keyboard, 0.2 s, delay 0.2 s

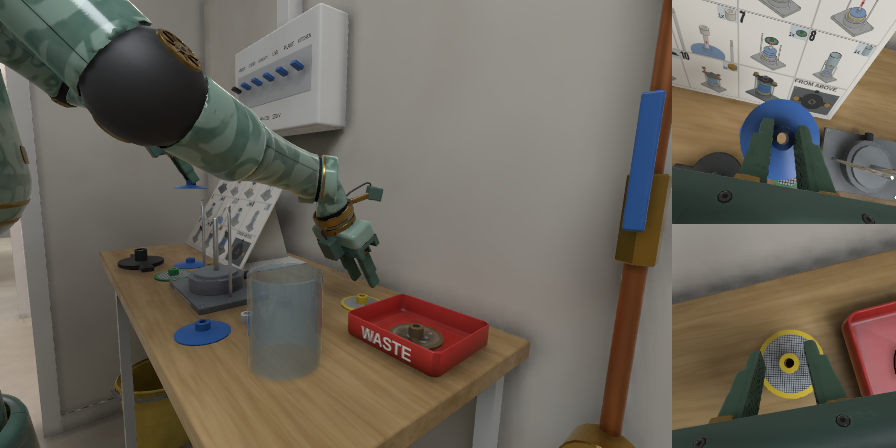R 56 185 615, 41 85 34, 63 1 -77, 38. L -349 17 835, 41 85 33, 63 -1 -78, 21. Base. Camera 240, 0 14 99, 100 -3 0

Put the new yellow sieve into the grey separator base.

R> f5 s1 L> x21
